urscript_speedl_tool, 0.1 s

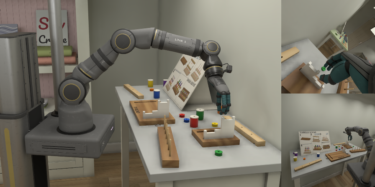R 280 340 1056, 0 100 0, 17 0 -99, 23, tips 13 22 105, 20 57 105, 5 57 106. Base. Camera 465, 0 26 97, 100 0 0

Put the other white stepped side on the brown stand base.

speedl(in_tool([0.000, 0.000, 0.000, 0.00, 0.00, 0.00]), a=5)
rq_move(182)
set_thumb([0.000, 0.000, 0.000])
set_index([0.000, 0.000, 0.000])
set_middle([0.000, 0.000, 0.000])
set_base([0.000, 0.000, 0.00])
